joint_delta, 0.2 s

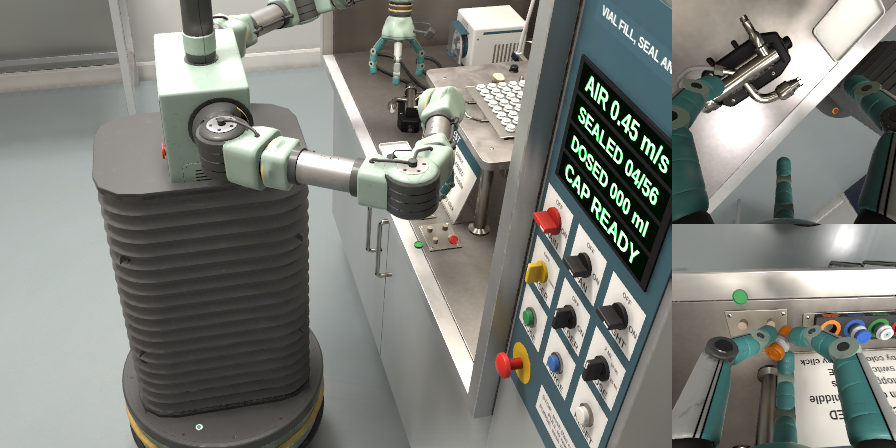R joints 93 40 -91 107 -119 107 154, 473 -170 83, -3 5 -100, 52 85 3, 17, tips 0 -16 149, 12 7 147, -15 11 147. L joints 83 47 -63 82 -135 135 -120, 533 295 146, -7 -23 -97, -28 -93 24, 121, tips 0 68 147, 59 -34 147, -59 -34 147. Torso joints 255. Base. Camera -28 -1459 1093, 18 76 -62, 98 -22 1

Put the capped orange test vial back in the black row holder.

R537414449525421541564486t500504498i500500500m504495498 Lt500500499i500501500m500500500 B500500500
